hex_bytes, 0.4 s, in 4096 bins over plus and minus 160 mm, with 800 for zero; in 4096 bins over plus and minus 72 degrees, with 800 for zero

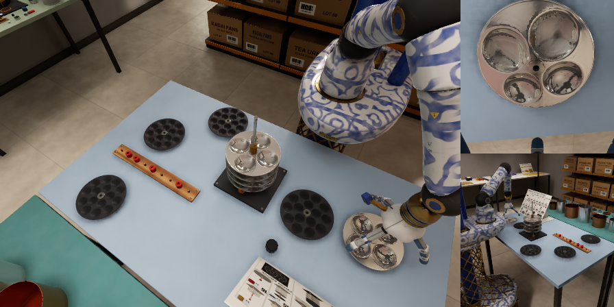R 391 677 198, 0 100 1, 94 0 34, 142, tips 0 -103 132, 89 52 133, -89 52 133. Base. Camera 1515, -2 82 58, 100 3 0

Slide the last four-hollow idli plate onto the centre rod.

7FB7FB8B27F07F38910008008AA88277E7B186888B7AB862800800800
